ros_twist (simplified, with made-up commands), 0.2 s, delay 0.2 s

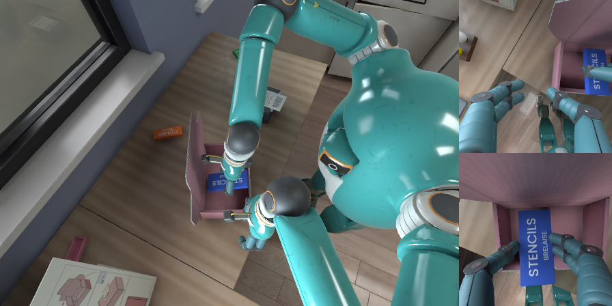R 441 53 124, 20 0 -98, 0 -100 0, 47, tips 0 -33 145, 12 29 146, -12 34 147. L 390 209 193, 27 0 -96, 2 -100 0, 36, tips 0 27 146, 12 -26 147, -12 -26 146. Base. Camera 406 337 824, 3 -47 -88, -100 1 -4

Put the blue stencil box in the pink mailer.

right_twist: {linear: {x: 0.031, y: 0.000, z: -0.208}, angular: {x: 0.00, y: 0.00, z: -0.05}}
right_gripper: {position: 0.032}
right_thumb: {thumb_x: 0.000, thumb_y: 0.000, thumb_z: 0.000}
right_index: {index_x: 0.000, index_y: 0.000, index_z: 0.000}
right_middle: {middle_x: 0.000, middle_y: 0.000, middle_z: 0.000}
left_twist: {linear: {x: 0.000, y: 0.000, z: 0.000}, angular: {x: 0.00, y: 0.00, z: 0.00}}
left_gripper: {position: 0.035}
left_thumb: {thumb_x: 0.000, thumb_y: 0.000, thumb_z: 0.000}
left_index: {index_x: 0.000, index_y: 0.000, index_z: 0.000}
left_middle: {middle_x: 0.000, middle_y: 0.000, middle_z: 0.000}
cmd_vel: {linear: {x: 0.000, y: 0.000}, angular: {z: 0.00}}
